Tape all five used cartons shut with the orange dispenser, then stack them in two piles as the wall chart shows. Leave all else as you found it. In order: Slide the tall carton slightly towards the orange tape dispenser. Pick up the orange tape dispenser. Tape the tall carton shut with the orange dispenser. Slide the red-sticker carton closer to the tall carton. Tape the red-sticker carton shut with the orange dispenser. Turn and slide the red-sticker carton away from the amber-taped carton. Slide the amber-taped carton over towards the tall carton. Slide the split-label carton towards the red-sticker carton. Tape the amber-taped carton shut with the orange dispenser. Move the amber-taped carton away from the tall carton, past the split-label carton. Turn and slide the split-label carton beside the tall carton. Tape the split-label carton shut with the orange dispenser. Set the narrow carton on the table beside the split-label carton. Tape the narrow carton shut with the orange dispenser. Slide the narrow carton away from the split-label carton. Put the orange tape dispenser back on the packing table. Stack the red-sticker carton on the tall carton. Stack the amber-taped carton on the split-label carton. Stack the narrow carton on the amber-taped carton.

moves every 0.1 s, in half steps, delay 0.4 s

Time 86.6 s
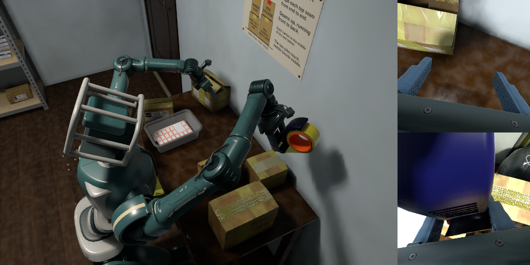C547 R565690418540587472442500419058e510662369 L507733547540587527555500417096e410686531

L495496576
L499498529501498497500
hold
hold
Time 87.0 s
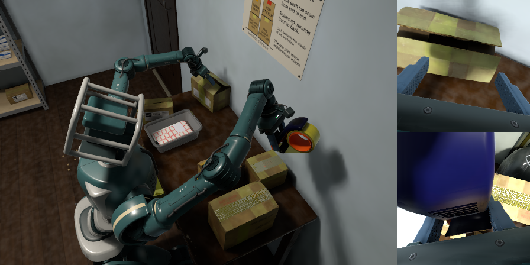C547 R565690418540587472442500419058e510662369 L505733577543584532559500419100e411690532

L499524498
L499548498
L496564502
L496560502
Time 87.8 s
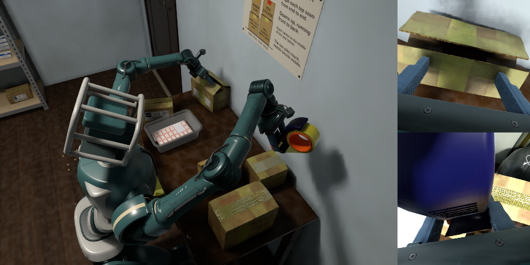C547 R565690418540587471442500419058e510662369 L504743581544584533560500420100e411694533

L521512441499504503500
L527512424499506503500
L530512416499508503500
L529512414497508503500
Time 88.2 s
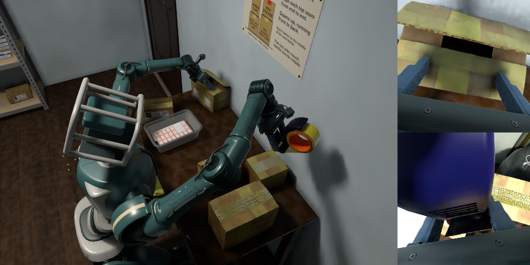C547 R565690418540587472442500419058e510662369 L505747579545583533559500419100e411695533

L530512416497506503500
L532512415499506503500
L531512413499508503500
L529512414499508503500
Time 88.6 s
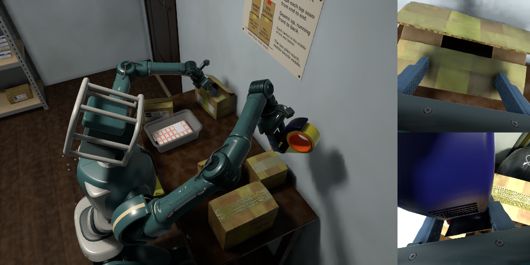C547 R565690418540587471442500419058e510662369 L510747564546583532556500417100e411694533

L529512414499506503500
L530512416499506503500
L531512413499508503500
L530512416499508503500
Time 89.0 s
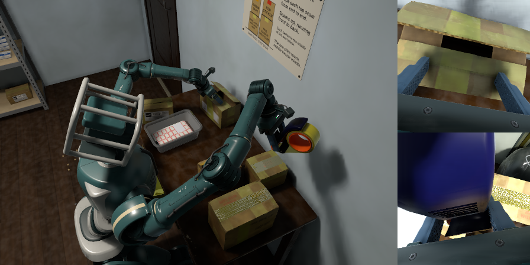C547 R565690418540587471442500419058e510662369 L516747547547583529553500415100e415692532

L529512414499508503500e546484481
L529512414499508503500
L529512414
L530510416499506503500
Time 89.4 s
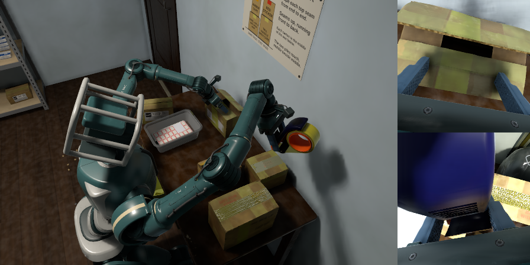C547 R565690418540587471442500419058e510662369 L523747529549583527549500413100e424690530

L530510416499508503500
L529510419499508503500
L525510429499506503500e545492473
L517510447499504503500e534492477
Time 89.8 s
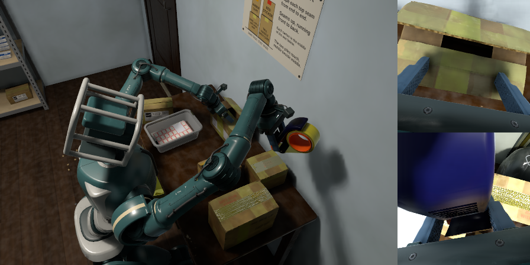C547 R565690418540587471442500419058e510662369 L529747514549583526546500411100e431687526

L509510470
hold
hold
R485518515508530499500 L501482497
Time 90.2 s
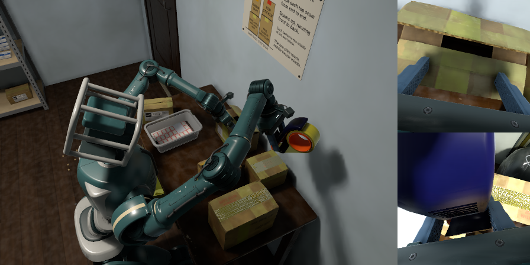C547 R565690418540587471442500419058e510662369 L534747498550583523542500409100e442685520

R468538528516558498500e493504535 L500452496499500503495
R459548537518570497500e492506542 L498428494493496505500
R459544537520570496500e496510536 L490432491485488511483
R459546537520570496500e500518532 L483464481472472520500
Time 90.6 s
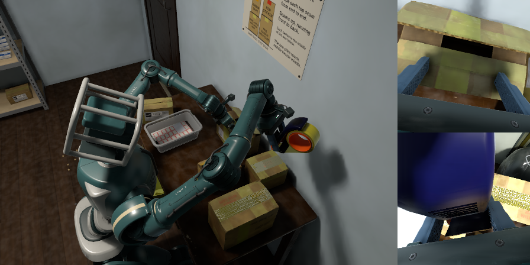C547 R564691419538588471436502423058e510663370 L535746497549584523542500409100e443684519

R460548538521570498500e504520526 L475502471458460530477
R460548538521570498500e505518522 L470522465450454536500
R460546538519570499500e505516517 L469522463448452537476
R459546541519570499500e505514513 L470522460450452536500
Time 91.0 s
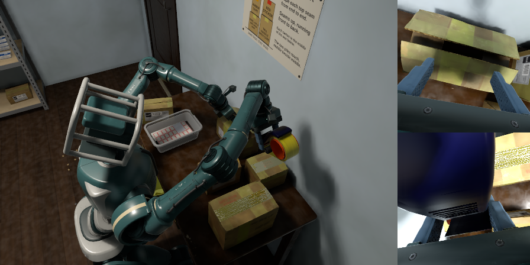C547 R556701426524592468407512465058e510665378 L533734495541589518551494414079e443680517

R459546543521570498500e507512506 L470520460450452536476
R460546540520570496500e506510500 L470518460450452536500
R462546540521572498500e507508495 L472516460448452537476
R463546541521572498500 L475514461448452537500
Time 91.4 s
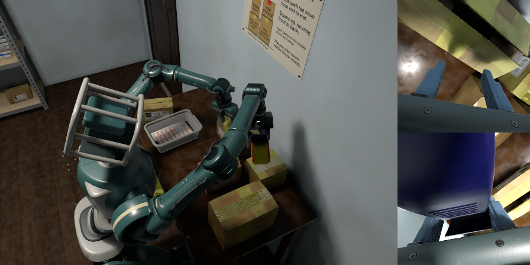C547 R548710433511595472402514510058e510668381 L527738488517598496576484437050e447682516

R464546543521572498500 L478514464452454535500
R464546543519570499500 L486508478471472523500
R466542538519564499500 L494502492489490509500
R480526524513542499500 L499498498
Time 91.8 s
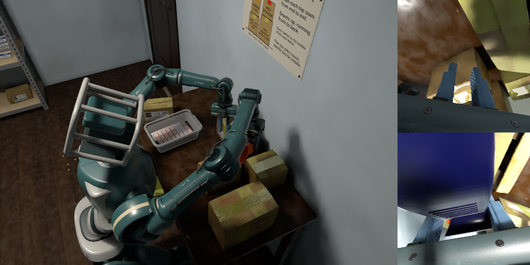C547 R540719442501599484420511559058e512670381 L521741480498593463595490472017e449689517

hold
hold
hold
hold
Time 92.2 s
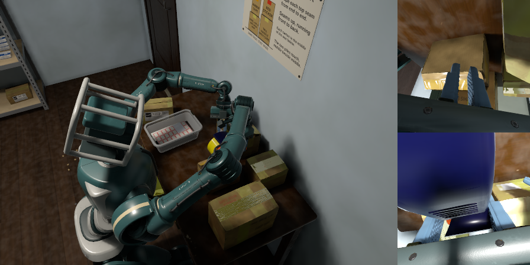C547 R533729450499600498456501590058e513670380 L519743476494584446599501490014e448695519

R506522504
R514544507
R516556506
R515552505
R507550501
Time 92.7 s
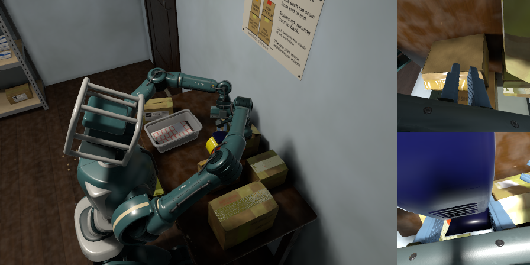C547 R533729451499600499459500591058e513671380 L519743476494584446599500490014e448695519

R503546501
R500534500
R500522500
hold
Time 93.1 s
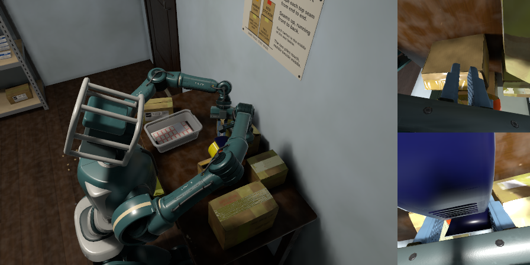C547 R536739452498600499459500591058e515676382 L519743476494584446599500490014e448695519

hold
R499504498499500503500
hold
hold
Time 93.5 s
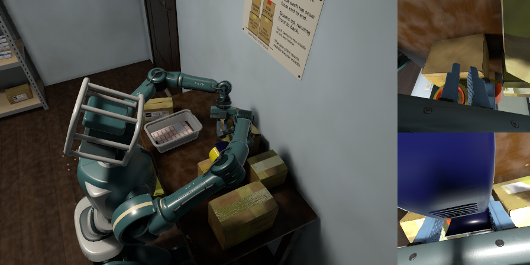C547 R536747452499600499459500591058e517679382 L519743476494584446599500490014e448695519

R496510500 L500502496
R492514497e497494499 L500504494
R486516493500500500500 L500504494
R479516491
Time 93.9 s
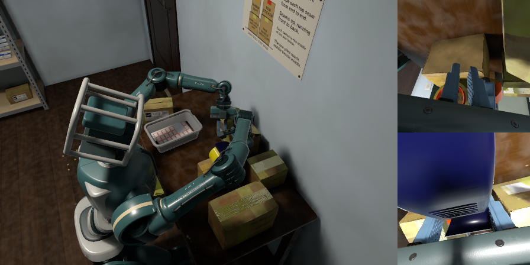C547 R536747452498600499459500591058e517679382 L519743476494584446599500490014e448695519

R465514484499500498500
R452514479
R444514476500500500500
R442512474 L505502491
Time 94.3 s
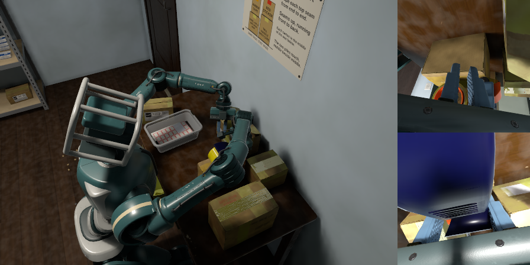C547 R534747451498600500459500591058e516677381 L519743475494584446599500490014e448695519

R440512475498500501500 L526512437
R442512474500500500500 L545524384
R442512474 L540538392
R442510474 L523542441
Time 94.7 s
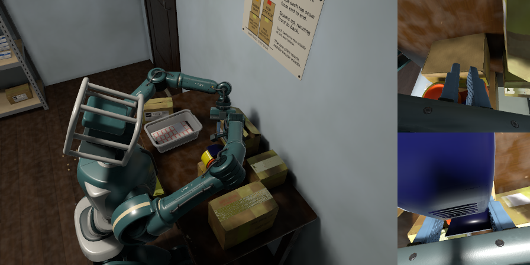C547 R527747448500600500460500591058e516673377 L519743475494584446599500490014e448695519

R441510473498498501500 L509530481
R441510473500498500500
R440508475
R440508475498500501500
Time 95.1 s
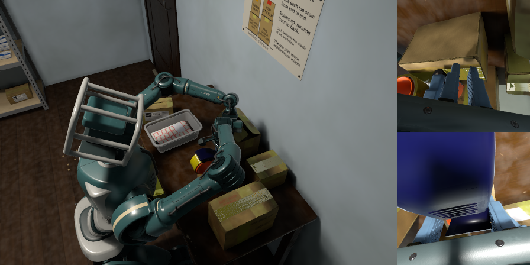C547 R516747443501600501460499592058e514668372 L525748458493584446599501489014e458697511

R442506474e481476495
R442504474
R442504474
R447502477500498504500
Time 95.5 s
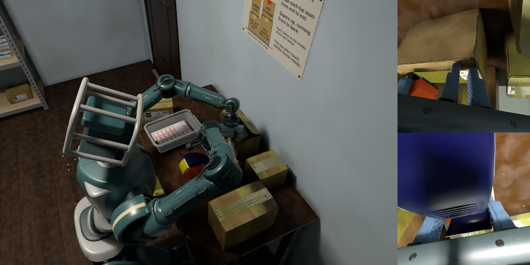C547 R504747438503600501459500591057e512663369 L526750456494584446599500490013e459698510

R466502486494500516500
R490504496488500529500
R500506500483500537500
R502506499483500537500
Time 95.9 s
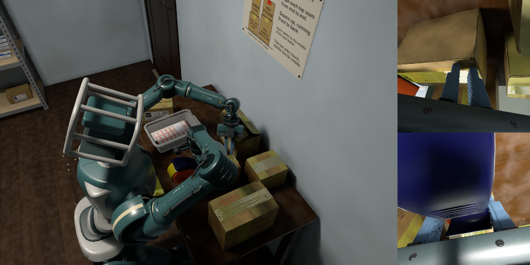C547 R493747433503600501460500592058e508658368 L526750455494584446599500489013e459698510

R502506499485500537500
R503506501485500537500
R504506500484500535500
R503506501486500530500
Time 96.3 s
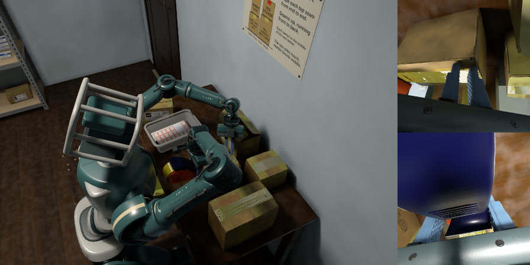C547 R489748431484598492459500591058e514667368 L526750455494584446599500489013e459698510

R502504499492500518500
hold
hold
hold
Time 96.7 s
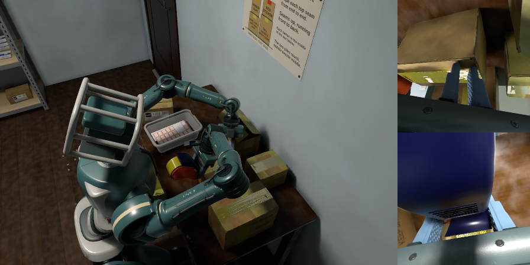C547 R489749431462591483459500591058e519675370 L526750455494584446599500489013e459698510

R501458497 L502484499
R508418492 L499460498504504498516
R535402479 L492452490512518488500
R563412463498500501500 L482470484525534481535
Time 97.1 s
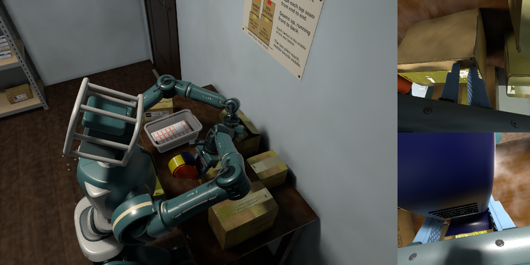C547 R489750431455587480459500591058e520678371 L526750455494584446599500490013e459698510

R572424450e496476448 L479492481533546475500e504452479
R562436442 L477504477539554473537
R529454429 L475508476542558470500
R494474418 L477510475542556470540
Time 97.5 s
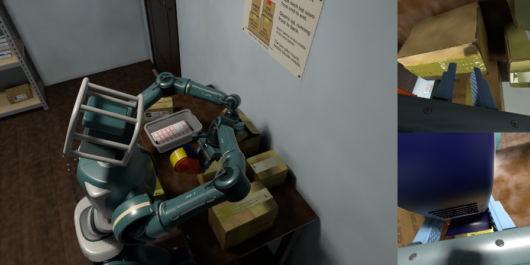C547 R496732427455587480459500591058e518672364 L525743453494589454597495477032e459692508

R458490405 L478508474542556470500
R434500398 L480506474540556472540
R421504394e473500392 L482504473540558472533
R422506400e467504401 L483504475539554473500
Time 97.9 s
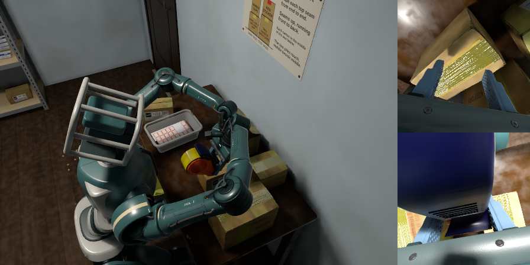C547 R503722413455587480459500591058e517669350 L520744448501599483578488439068e460682503

R450504436 L489502485525534481500
L496502495
R501500502500500500500 L502502504498498501500
hold
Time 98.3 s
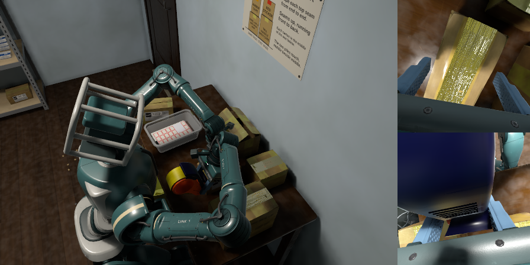C547 R490723394456588480459500591058e514669333 L516745443517598506549496413100e460676498

hold
hold
hold
R544500497505500487500
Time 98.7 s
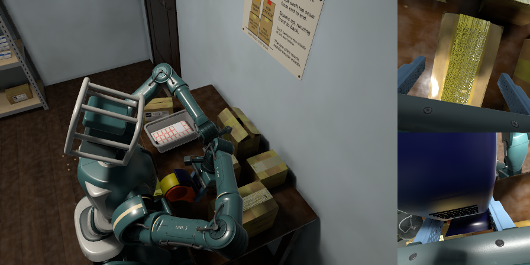C547 R487723390456588481460500592057e511669325 L515746442523597510541500409110e460673496

R588498494511498474500
R613496490515498468500
R610496489515498468500
R612494488514500466500e491510473
R613494490512500467500e491506478
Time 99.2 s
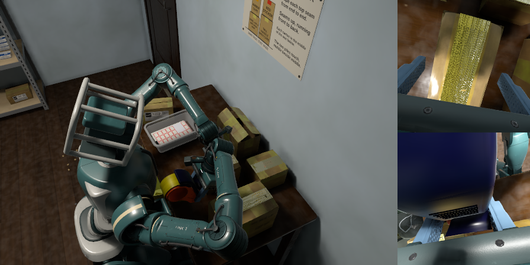C547 R490723389459589482460500592057e511670325 L515746442523597510542500409110e460673496

R613494490512498467500e494508481
R605494491511498469500e498512484
R567496494509500481500e497508488
R527498497503500492500
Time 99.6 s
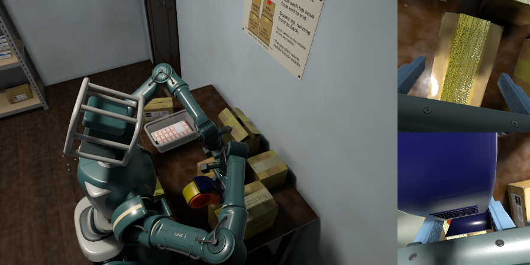C547 R513722387480598492459499591057e510673319 L515746442523597510542500409110e460673496

hold
hold
hold
hold
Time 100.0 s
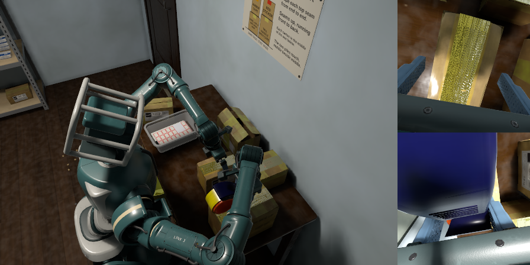C547 R532721386499600500458500591057e509675315 L516746442523597510542500409110e460673496

R498498501
hold
R498500501
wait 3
L502500499500502500500
L502502499
hold
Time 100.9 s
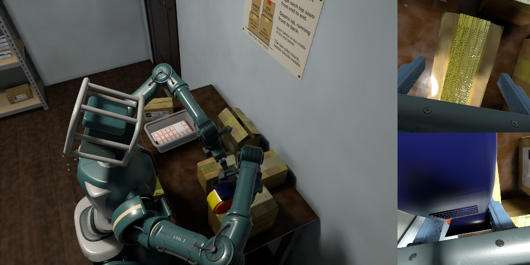C547 R533721386501600500458500591057e509674315 L515746442523597510542500409110e460673496

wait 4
L497500499
hold
hold
hold
L498520501502502499500
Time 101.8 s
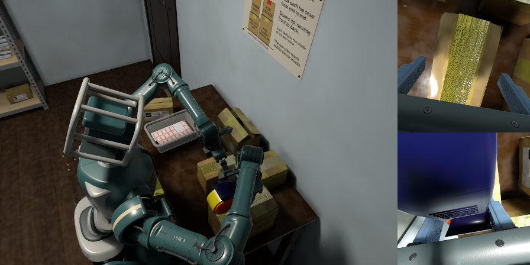C547 R533721386501600500458500591057e509675315 L516746442523597510541500409110e460674496

L496542502
L498552501
L500548500
L500544500
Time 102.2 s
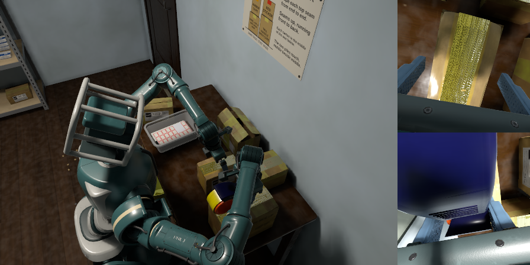C547 R533721386501600500458500591057e509674315 L515746442523597510541500409110e461674496

L498542501
L498528501
hold
L500500500
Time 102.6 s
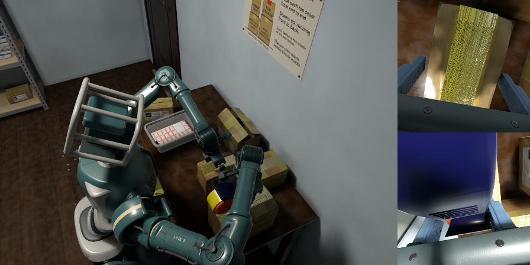C547 R533721386501600500458500591057e509675315 L515756442523597511540500408110e463678495

L500498500500500500485
hold
hold
L500500500
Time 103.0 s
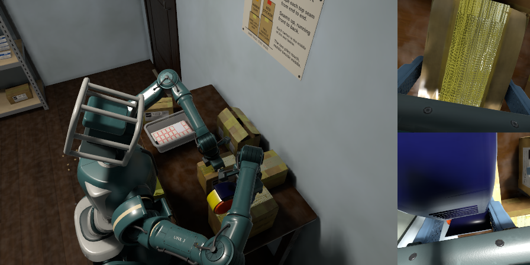C547 R533721386501600500458500591057e509674315 L515761442524597511540500408110e464680495

hold
L500500500500500500496
hold
hold
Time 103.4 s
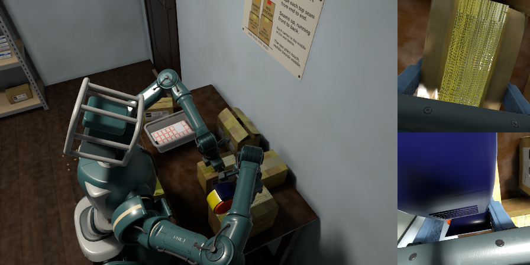C547 R533721386501600500458500591057e509675315 L515761442524597511540500408098e464680495

L500468500
L500432500
L503398501
L503384501
L502374499e468448496
L500372500e468448492
L499374503e469454489
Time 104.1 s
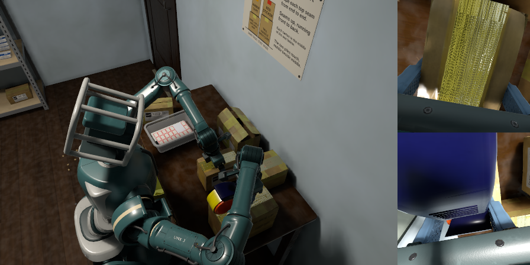C547 R533721386501600500458500591057e509675315 L515749442524597510540500408098e461675496

L500382511
L502408536
L502436566
L499470598
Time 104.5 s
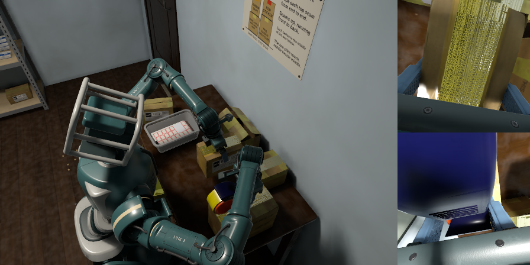C547 R533721386501600500458500591057e509674315 L515722443524597511540500408098e454665495

L499490617
L499502628
L500500630
L498500631
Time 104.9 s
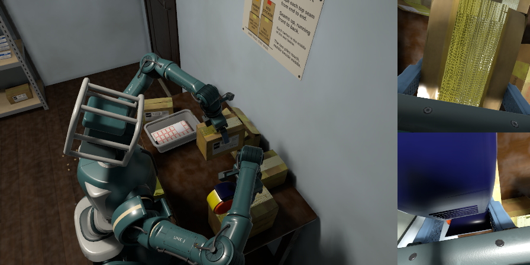C547 R533721386501600500458500591057e509675315 L515708455524597510540500408098e448663500

L498500631e458524544
L499500628500498500500e463520535
L499500628e469522530
L499500628e477524527
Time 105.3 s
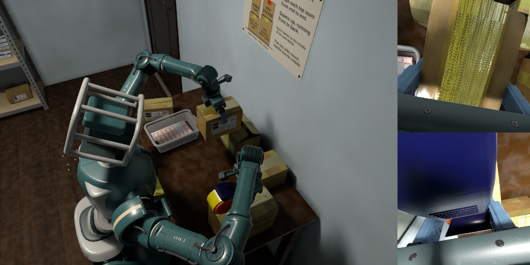C547 R533721386501600500458500591057e509675315 L515708479524597510540500408098e441667511

L499500628e482522520
L499500628e491518515
L498502626
L498510616
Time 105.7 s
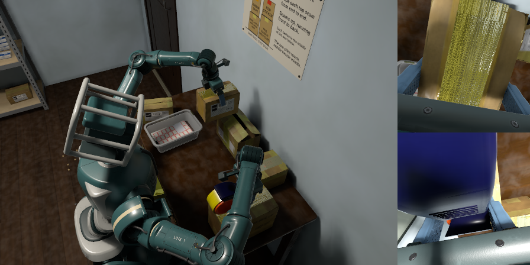C547 R533721386501600500458500591057e509675315 L515708509524597510540500409098e431674520

L498524598
L501550565
L500576532
L500594511
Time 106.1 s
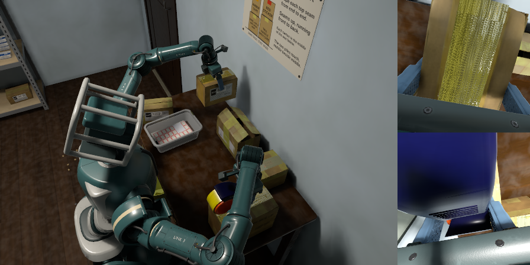C547 R533721386501600500458500591057e509675315 L515709535523597510541500409098e430678523

L498598501500500500500
L499600498
L499600498e495532513
L499600498e496530510
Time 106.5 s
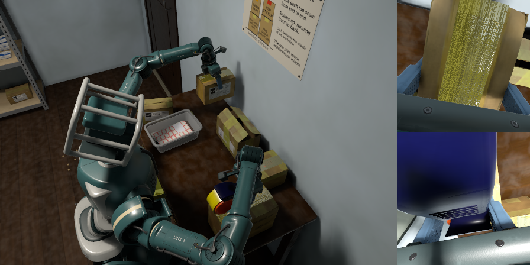C547 R533721386501600500458500591057e509675315 L515723544524597511541500409098e429685526

L499600498e499532509
L498586501
L498572501
L499550498
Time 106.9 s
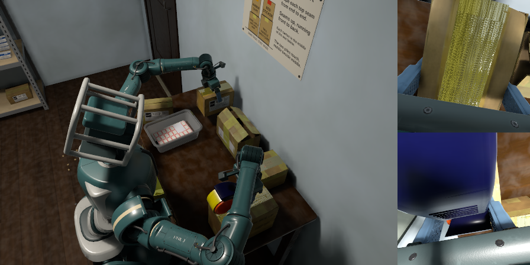C547 R533721386501600500458500591057e509675315 L515741544523597511541500409098e428691529

L499530498
L500512500
hold
hold
